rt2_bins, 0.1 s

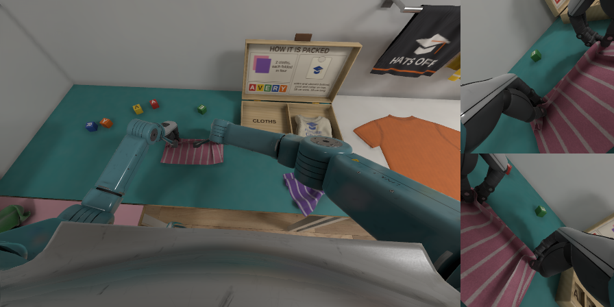R 523 80 803, -2 0 -100, 98 17 -2, 0, tips 15 42 122, 21 55 124, 4 54 124. L 515 262 802, -1 0 -100, -100 7 1, 0, tips 15 -38 125, 22 -51 126, 4 -49 125. Base. Head 3 60. Camera 112 4 1418, 50 3 -87, 6 -100 0

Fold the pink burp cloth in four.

0 128 128 128 129 123 126 198 128 123 129 128 132 129 128 131 129 128 128 128 127 123 128 233 128 135 128 128 121 128 128 122 128 128 128 128 128 128
